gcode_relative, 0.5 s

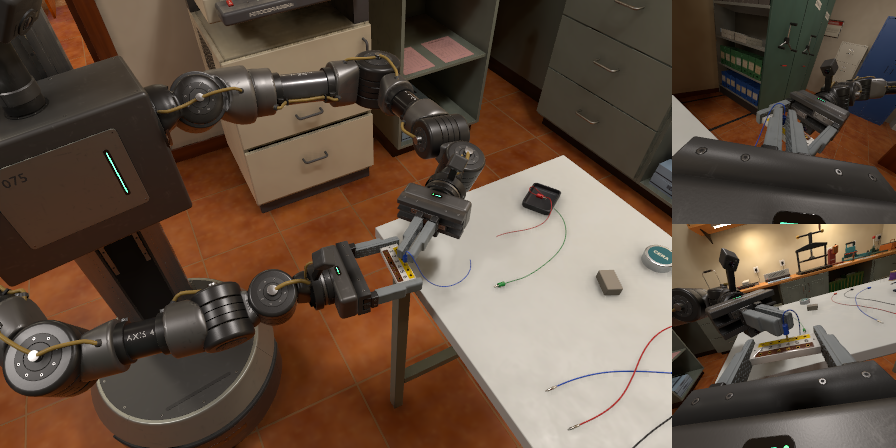R 537 398 84, 25 97 -5, 97 -25 1, 80. L 539 407 110, 44 -89 -5, -90 -44 -1, 7. Camera 899 96 672, -61 32 -72, 53 84 -7

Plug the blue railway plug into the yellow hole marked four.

T1 G91 G1 X0.0 Y0.0 Z0.0 A0.0 B0.0 C0.0 S69.7
T2 G91 G1 X-0.4 Y-0.4 Z-9.9 A0.0 B0.0 C0.0 S0.0
